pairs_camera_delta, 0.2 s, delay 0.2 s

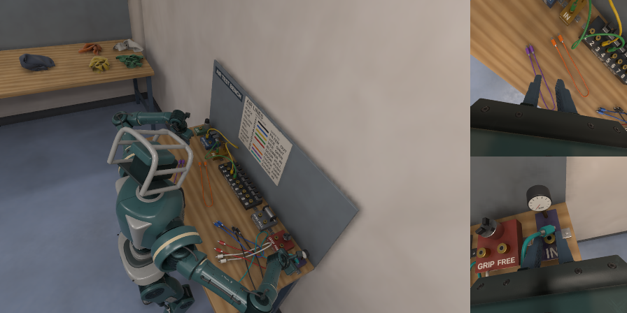R 277 504 1367, 51 31 80, 48 67 -57, 25. L -268 -77 1535, 2 51 86, 84 45 -29, 27. Base. Camera 1344, 13 -70 -70

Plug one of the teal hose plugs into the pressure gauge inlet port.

R: position x=-4 y=-3 z=-6 grip=+2 | L: position x=+0 y=+0 z=+0 | base forward=+0 left=+0 turn_left=+0.0
